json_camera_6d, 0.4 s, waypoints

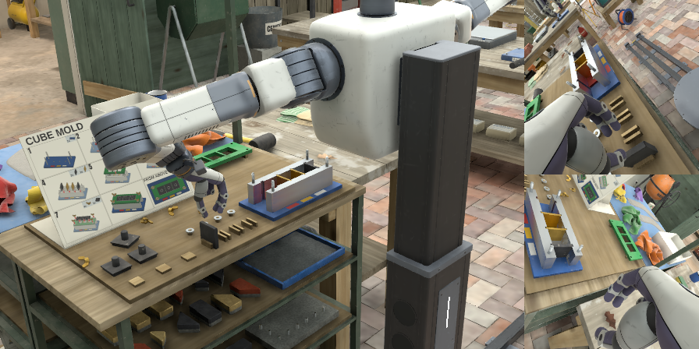R 303 -191 1996, 4 91 41, -99 -1 12, 36, tips 15 22 124, 24 72 125, 6 73 125, -10 40 66, -21 39 60. L -125 87 1656, 4 91 42, -73 31 -60, 25, tips 15 -27 124, 24 -67 126, 6 -66 125, -10 -40 66, -22 -39 59. Base. Camera 861, -4 -91 -41
{"right": {"position": [0.303, -0.191, 1.996], "rotation": [-0.109, 0.410, -0.906, -0.993, -0.009, 0.116], "gripper": 0.036, "thumb": [0.015, 0.022, 0.124], "index": [0.024, 0.072, 0.125], "middle": [0.006, 0.073, 0.125], "ring": [-0.010, 0.040, 0.066], "little": [-0.021, 0.039, 0.060]}, "left": {"position": [-0.125, 0.087, 1.656], "rotation": [0.678, 0.281, -0.679, -0.734, 0.310, -0.604], "gripper": 0.025, "thumb": [0.015, -0.027, 0.124], "index": [0.024, -0.067, 0.126], "middle": [0.006, -0.066, 0.125], "ring": [-0.010, -0.040, 0.066], "little": [-0.022, -0.039, 0.059]}, "base": [0.000, 0.000, 0.000]}

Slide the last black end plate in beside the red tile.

{"right": {"position": [0.303, -0.191, 1.997], "rotation": [-0.109, 0.409, -0.906, -0.993, -0.008, 0.116], "gripper": 0.036, "thumb": [0.015, 0.022, 0.124], "index": [0.024, 0.072, 0.125], "middle": [0.006, 0.073, 0.125], "ring": [-0.010, 0.040, 0.066], "little": [-0.021, 0.039, 0.060]}, "left": {"position": [-0.134, 0.093, 1.648], "rotation": [0.677, 0.280, -0.681, -0.735, 0.305, -0.605], "gripper": 0.025, "thumb": [0.015, -0.027, 0.124], "index": [0.024, -0.067, 0.125], "middle": [0.006, -0.067, 0.125], "ring": [-0.010, -0.040, 0.066], "little": [-0.021, -0.039, 0.059]}, "base": [0.000, 0.000, 0.000]}
